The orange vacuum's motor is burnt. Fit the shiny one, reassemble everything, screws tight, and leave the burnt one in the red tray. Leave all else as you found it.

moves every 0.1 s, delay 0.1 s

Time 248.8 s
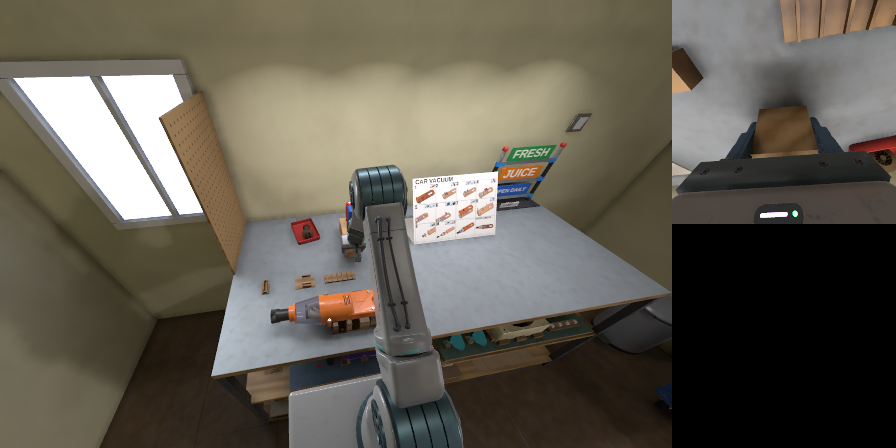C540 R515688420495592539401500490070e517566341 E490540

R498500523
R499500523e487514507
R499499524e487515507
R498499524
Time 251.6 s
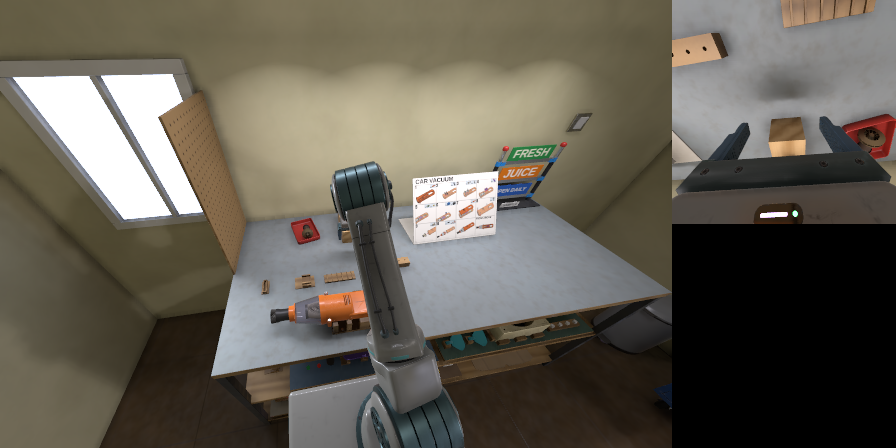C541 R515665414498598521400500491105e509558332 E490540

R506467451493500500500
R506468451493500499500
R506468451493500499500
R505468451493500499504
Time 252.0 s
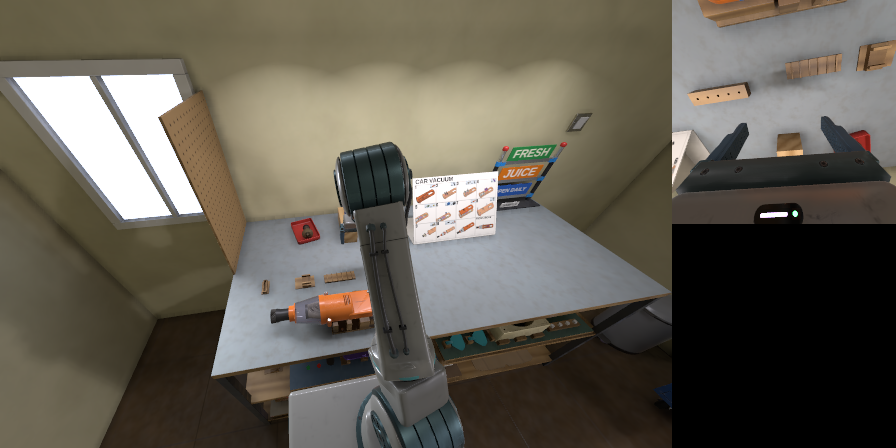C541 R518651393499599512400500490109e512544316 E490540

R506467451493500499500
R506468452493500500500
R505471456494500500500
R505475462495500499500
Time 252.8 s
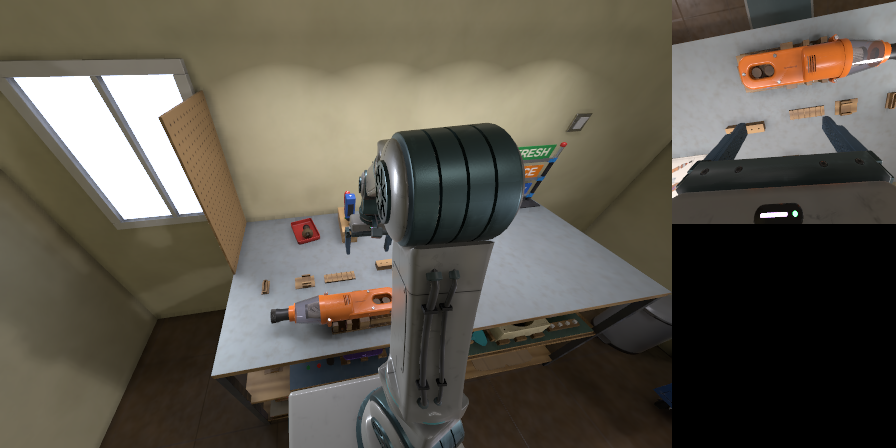C541 R521634367500600501400500490108e520531290 E490540

hold
hold
hold
hold
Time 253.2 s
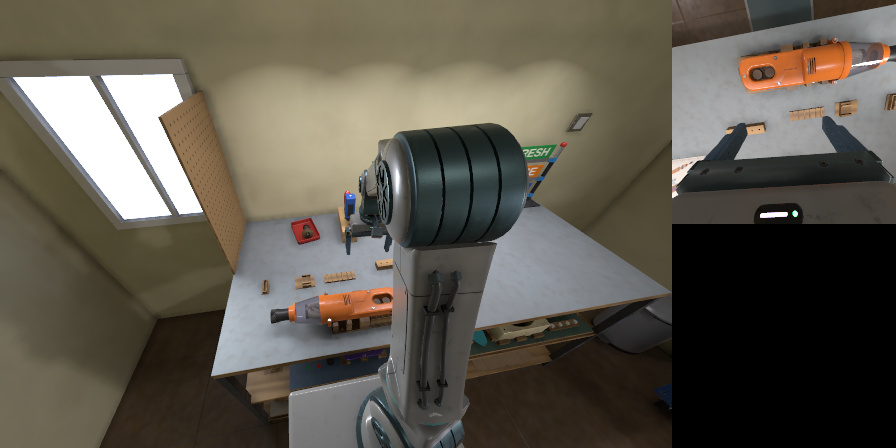C541 R521634367500600500400500490108e520531290 E490540

hold
hold
hold
hold
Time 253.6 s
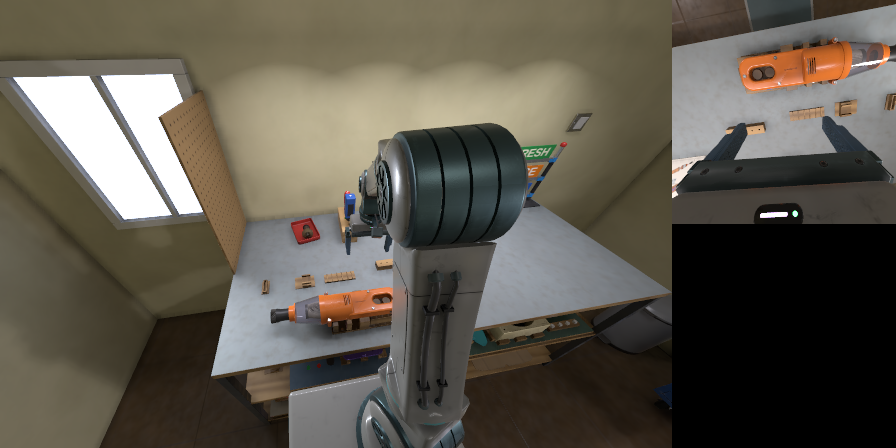C541 R521634367500600500400500490108e520531290 E490540

hold
hold
hold
hold
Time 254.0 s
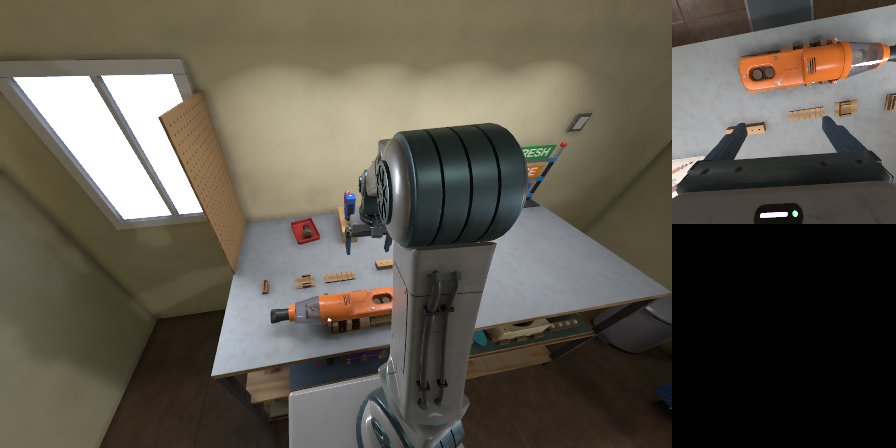C541 R521634367500600500400500490108e520531290 E490540

done
